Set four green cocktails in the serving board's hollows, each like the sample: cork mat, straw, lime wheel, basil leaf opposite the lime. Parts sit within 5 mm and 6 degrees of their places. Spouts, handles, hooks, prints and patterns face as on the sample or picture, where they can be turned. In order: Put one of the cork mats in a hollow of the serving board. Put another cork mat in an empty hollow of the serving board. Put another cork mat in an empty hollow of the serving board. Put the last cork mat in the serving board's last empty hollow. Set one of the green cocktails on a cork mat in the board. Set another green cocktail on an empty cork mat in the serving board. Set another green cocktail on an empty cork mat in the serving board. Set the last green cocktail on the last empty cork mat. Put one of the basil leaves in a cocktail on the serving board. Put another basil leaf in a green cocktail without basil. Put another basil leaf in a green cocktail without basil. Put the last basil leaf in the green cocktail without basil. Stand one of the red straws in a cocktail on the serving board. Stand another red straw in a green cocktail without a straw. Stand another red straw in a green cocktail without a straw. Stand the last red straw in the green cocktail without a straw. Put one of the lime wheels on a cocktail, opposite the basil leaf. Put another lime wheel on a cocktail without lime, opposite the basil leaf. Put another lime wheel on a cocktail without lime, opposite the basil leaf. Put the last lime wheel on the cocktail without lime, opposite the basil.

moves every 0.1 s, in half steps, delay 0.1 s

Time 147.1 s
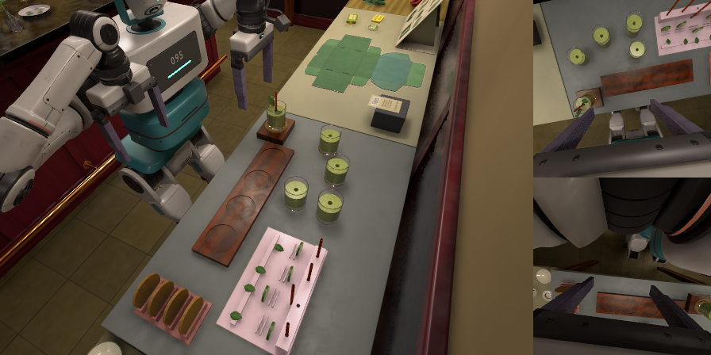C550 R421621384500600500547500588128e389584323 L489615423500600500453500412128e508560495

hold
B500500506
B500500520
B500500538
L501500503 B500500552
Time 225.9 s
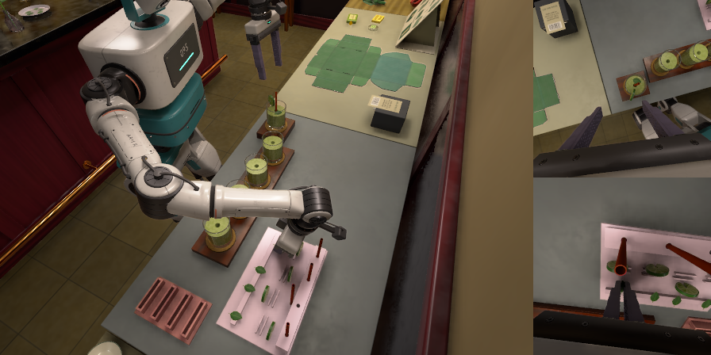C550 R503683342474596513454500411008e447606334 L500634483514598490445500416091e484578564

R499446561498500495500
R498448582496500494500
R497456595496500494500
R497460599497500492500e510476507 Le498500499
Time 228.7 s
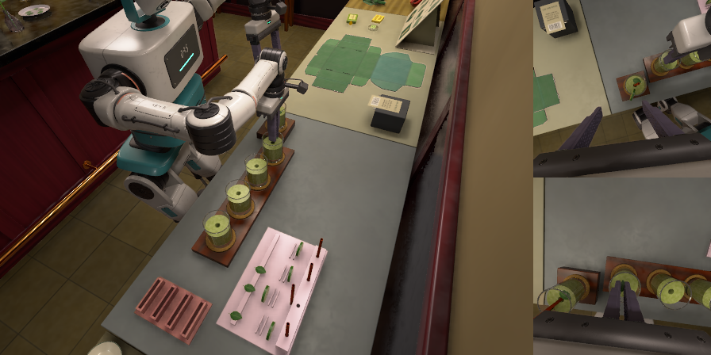C550 R501662429500600500457500410008e470593361 L500634483514598490445500416091e483578564

R500506500
hold
hold
hold
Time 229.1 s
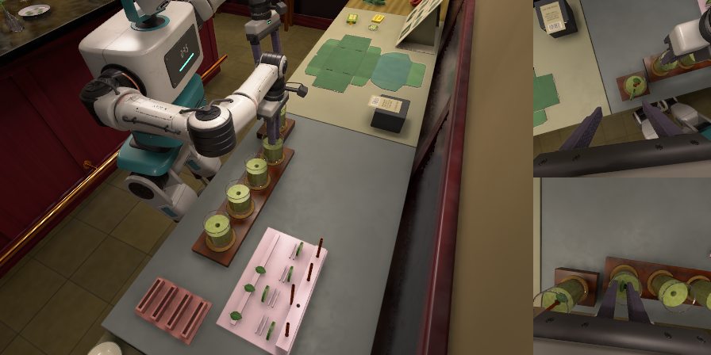C550 R501665429500600500456500410020e470594361 L500634483514598490445500416091e483578564

R500494500
R500490500
R500492500
hold
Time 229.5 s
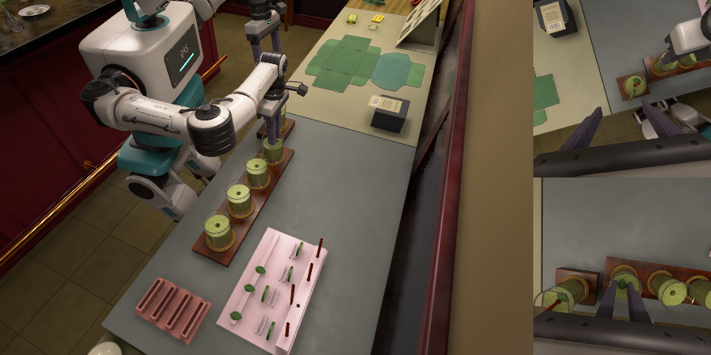C550 R501664429500600500457500410023e470593361 L500634483514598490445500416091e483578564

hold
hold
hold
R500500500500500500477
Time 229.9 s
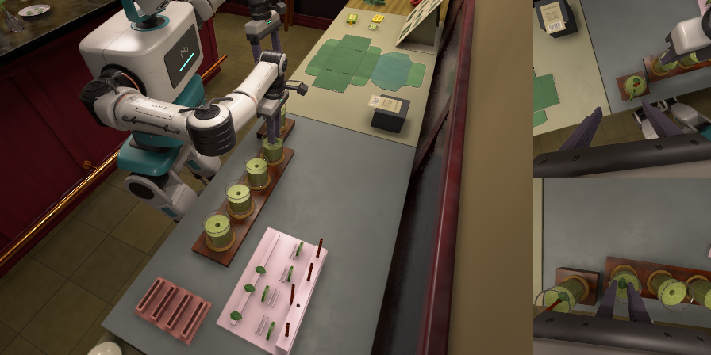C550 R501664429500600500456500410023e470593361 L500634483514598490445500416091e483578564

hold
hold
hold
hold
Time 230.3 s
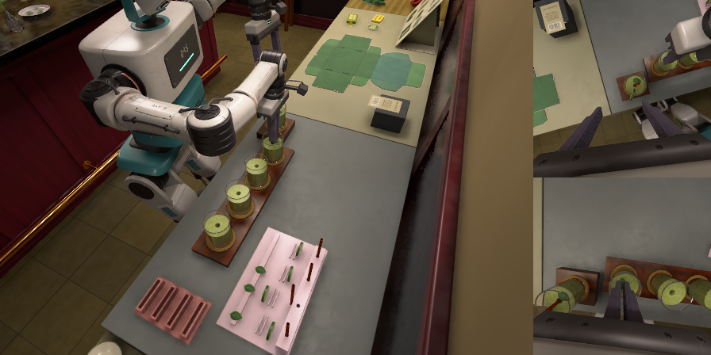C550 R501664429500600500456500410000e470593361 L500634483514598490445500416091e483578564

R504502500500496500500
R508504497500494500500
R505506498
R503508499
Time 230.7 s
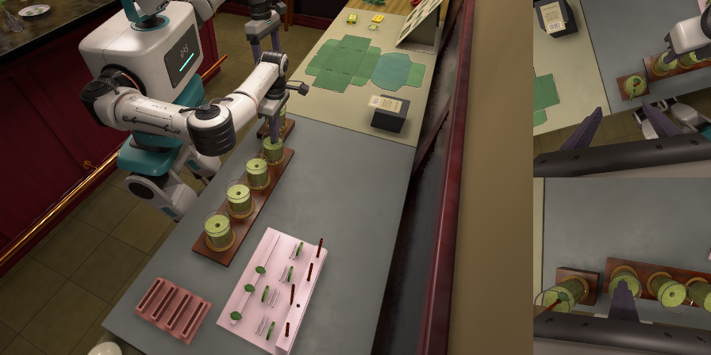C550 R502664429500600500459500409000e470593361 L500634484514598490445500416091e483578564

R501506503500502500500
R501502507500506500500
R502502510500508500500
R502500510500508500500 L500500500
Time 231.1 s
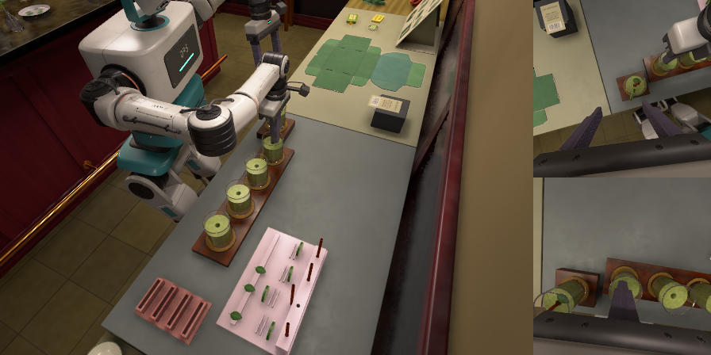C550 R502665430500600500457500410000e471594362 L500634483514598490445500416091e483578564

R499496506
R499488502
R500476500
R501464498
